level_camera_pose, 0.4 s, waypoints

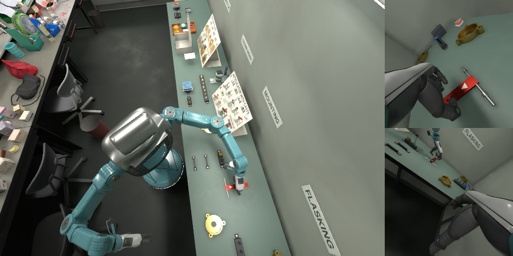R -311 999 -137, 0 100 0, 100 0 -10, 96, tips 15 -12 123, 21 106 124, 4 106 125. L 250 1134 127, 0 100 0, -16 0 99, 25, tips 16 -19 106, 16 -74 107, 6 -44 74. Base. Camera 1168, -3 90 44, 100 3 0
R422750216500600500600500490096t500500500i500500500m500500500 L563783282500600500484500599025t500500500i500500500m500500500 B500500500

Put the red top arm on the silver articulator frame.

L563794281500600500487500599025t500499500
